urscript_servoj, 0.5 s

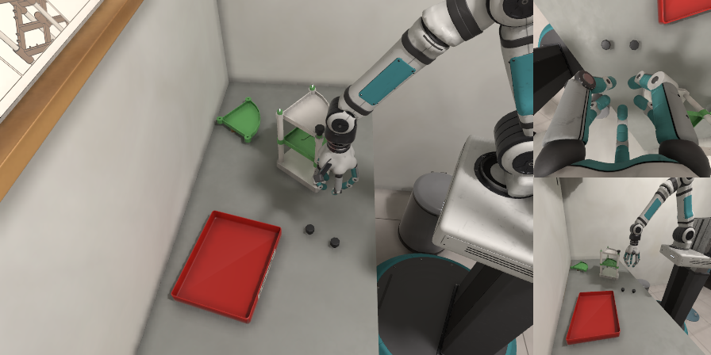R joints -14 17 129 1 33 73, 448 97 229, 1 1 -100, 51 -86 0, 40, tips 0 -28 147, 27 -9 146, 16 22 146, -16 23 146, -27 -9 147. Torso joints 706. Base. Camera 233 787 1110, 34 -54 -77, -88 -48 -5
servoj([-0.2386, 0.3033, 2.2586, 0.0098, 0.5717, 1.2682])
rq_move(190)
set_thumb([0.000, -0.028, 0.147])
set_index([0.027, -0.009, 0.146])
set_middle([0.016, 0.022, 0.146])
set_ring([-0.016, 0.023, 0.146])
set_little([-0.027, -0.009, 0.147])
set_torso([0.706])
set_base([0.000, 0.000, 0.0000])

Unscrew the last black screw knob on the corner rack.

servoj([-0.0914, 0.1966, 2.1126, 0.0011, 0.8282, 2.0502])
set_middle([0.016, 0.023, 0.146])
set_ring([-0.017, 0.023, 0.146])
set_little([-0.027, -0.008, 0.147])
